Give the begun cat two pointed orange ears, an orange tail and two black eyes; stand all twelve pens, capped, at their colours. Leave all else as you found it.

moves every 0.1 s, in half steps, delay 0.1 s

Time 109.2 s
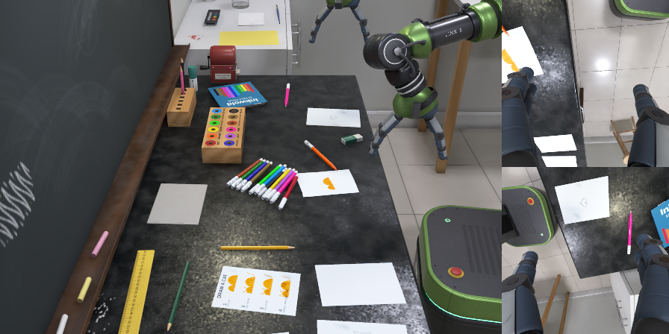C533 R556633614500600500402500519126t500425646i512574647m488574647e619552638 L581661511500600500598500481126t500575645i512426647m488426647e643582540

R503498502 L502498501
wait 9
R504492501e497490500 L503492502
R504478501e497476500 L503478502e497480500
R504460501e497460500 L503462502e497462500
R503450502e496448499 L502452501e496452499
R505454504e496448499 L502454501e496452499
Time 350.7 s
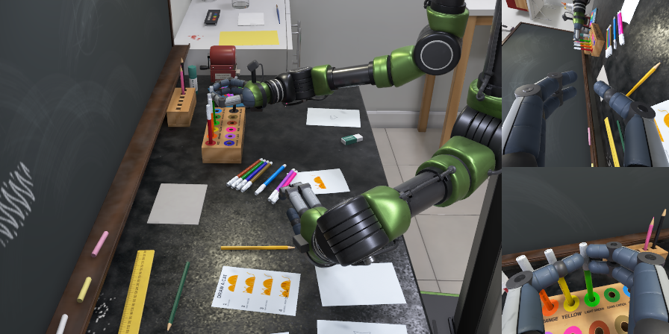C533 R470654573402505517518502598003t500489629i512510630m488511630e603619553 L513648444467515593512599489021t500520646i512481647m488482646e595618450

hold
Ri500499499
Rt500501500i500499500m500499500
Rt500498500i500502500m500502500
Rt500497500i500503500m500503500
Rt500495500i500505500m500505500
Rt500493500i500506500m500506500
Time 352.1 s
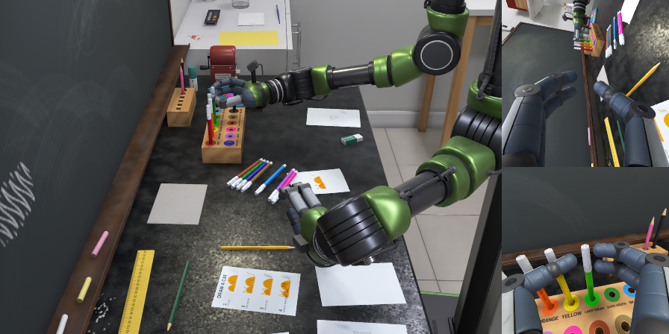C533 R470654573402506517518502598019t500481629i512517631m488518631e603619553 L513648444467515593512599489021t500520646i512481647m488482646e595618450

R503468500
R515456489502494497500
R537462470507484488500
R555482441511470478500
R561510413515458469500
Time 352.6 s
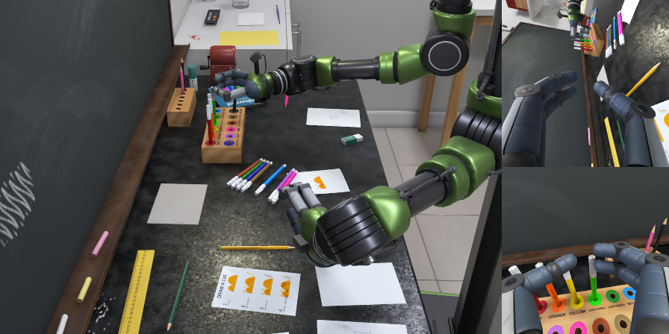C533 R473648569401510512512499599019t500481629i512517631m488518631e607619552 L513648444467515593512599489021t500520646i512481647m488482646e595618450

R557530398518452461500
R549540399522450457500
R549542417527454453500
R549544439529458450500
R546544457533464448500
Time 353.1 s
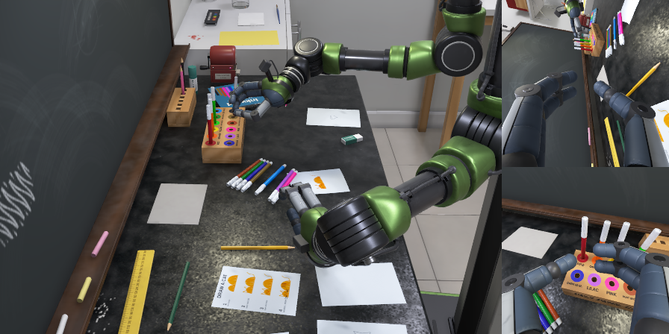C533 R485656548410540483475485596019t500481629i512517631m488518631e613618550 L513648444467515593512599489021t500520646i512481647m488482646e595618450

R538544466538468448500
R526540462539470450500
R510538455541470451500
R498534449543470452500
R489532447544472453500
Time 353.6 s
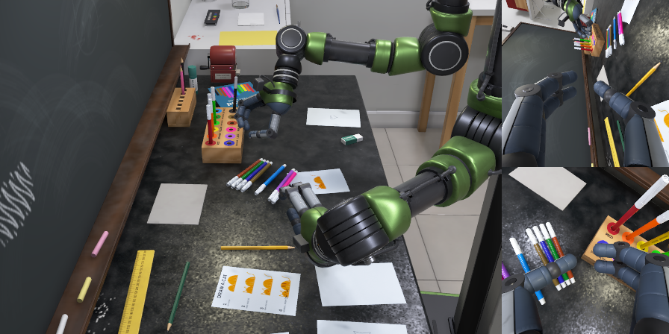C533 R492666539437576481445475580019t500481629i512517631m488518631e605619553 L513648444467515593512599489021t500520646i512481647m488482646e595618450

R483530448545476452500
R479530450548480451500
R479528457546484454500
R480528463538486461500
R487530473528490471500
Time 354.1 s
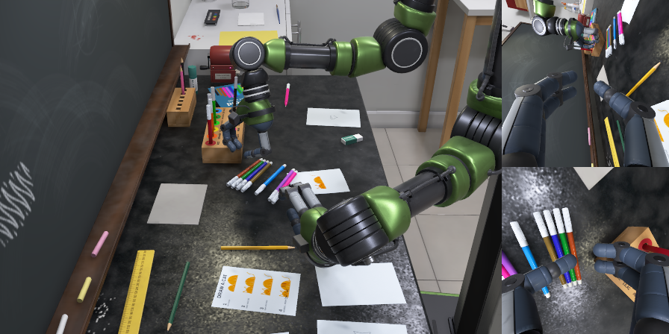C533 R489674529471595504424474559019t500481629i512517631m488518631e580615550 L513648444467515593513599489021t500520646i512481647m488482646e595618450

R493536485517494483500
R499532494
hold
hold
hold
